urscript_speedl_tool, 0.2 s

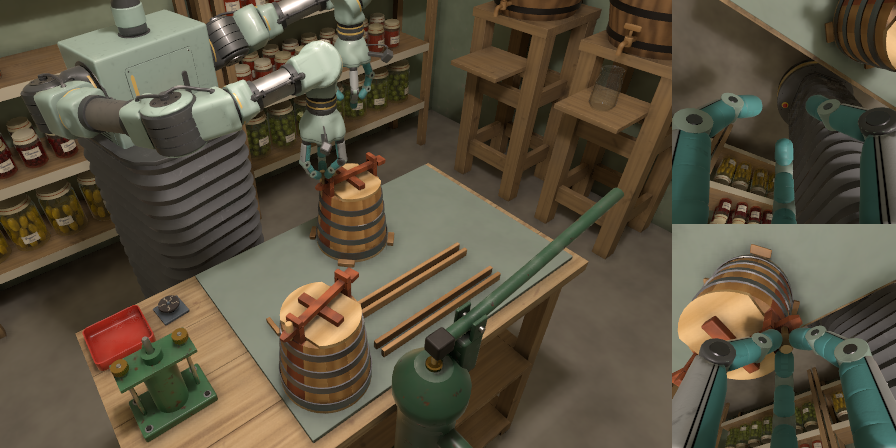R -51 609 891, -3 100 3, -91 -4 41, 9, tips 0 -11 146, 12 7 146, -12 7 146. L 17 564 1144, 0 100 0, 10 0 -99, 44, tips 0 30 147, 26 -15 147, -26 -15 146. Base. Camera 856, -3 65 76, 100 4 0

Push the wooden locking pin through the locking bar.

speedl(in_tool([0.000, 0.000, 0.000, 0.00, 0.00, 0.00]), a=5) # right
rq_move(229) # right
set_thumb([0.000, -0.018, 0.001]) # right
set_index([0.013, 0.008, 0.002]) # right
set_middle([-0.015, 0.012, 0.001]) # right
speedl(in_tool([0.000, 0.000, 0.000, 0.00, 0.00, 0.00]), a=5) # left
rq_move(176) # left
set_thumb([0.000, 0.000, 0.000]) # left
set_index([0.000, 0.000, 0.000]) # left
set_middle([0.000, 0.000, 0.000]) # left
set_base([0.000, 0.000, 0.00])
